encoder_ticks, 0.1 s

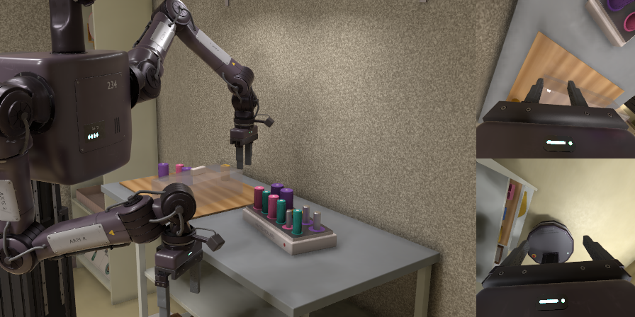R joints -8 -7 -14 117 -22 -113 34, 377 -92 39, 0 0 -100, 0 -100 0, 110. L joints 18 128 -70 101 -38 27 82, 188 645 126, 0 0 -100, -5 -100 0, 49. Torso joints 730. Base. Camera 917 -984 605, -40 88 -25, 91 42 0
1962,1969,1885,3382,1796,760,2435,110,2249,3501,1256,3198,1616,2359,2982,49,730,0,0,2048

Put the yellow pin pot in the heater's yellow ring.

1962,1969,1885,3382,1796,761,2435,110,2252,3489,1182,3117,1656,2404,2922,49,730,0,0,2048
